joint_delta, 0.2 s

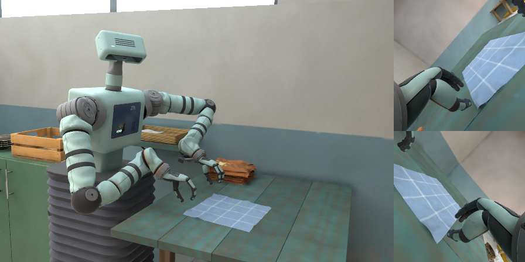R joints 31 30 -60 131 18 -108 100, 397 -52 864, 34 4 -94, 93 12 34, 30, tips 13 18 105, 18 61 106, 3 61 105. L joints 69 71 -103 138 12 -82 133, 414 190 863, 34 -7 -94, -92 16 -35, 30, tips 12 -18 105, 18 -61 105, 3 -61 105. Torso joints 248. Base. Camera 935 -1215 1324, -39 90 -16, 91 40 3

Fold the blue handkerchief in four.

R542477583450620473474501t500500500i500500500m500500500 L584481517444636570440501t500500500i500500500m500500500 B500500500
